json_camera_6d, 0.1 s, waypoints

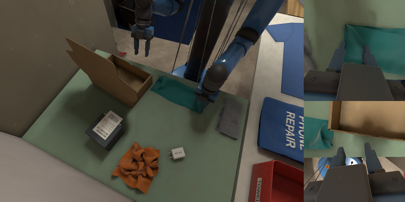R -51 -242 756, -8 78 62, -96 -23 15, 44. L 246 7 754, 2 47 88, -84 -47 28, 39. Base. Camera 702, -2 -47 -88
{"right": {"position": [-0.051, -0.242, 0.756], "rotation": [-0.263, 0.586, -0.766, -0.961, -0.229, 0.154], "gripper": 0.044}, "left": {"position": [0.246, 0.007, 0.754], "rotation": [-0.550, 0.742, -0.384, -0.835, -0.475, 0.278], "gripper": 0.039}, "base": [0.000, 0.000, 0.000]}

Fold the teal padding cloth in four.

{"right": {"position": [-0.057, -0.248, 0.759], "rotation": [-0.247, 0.583, -0.774, -0.966, -0.212, 0.148], "gripper": 0.044}, "left": {"position": [0.245, 0.008, 0.756], "rotation": [-0.540, 0.748, -0.387, -0.841, -0.464, 0.276], "gripper": 0.039}, "base": [0.000, 0.000, 0.000]}
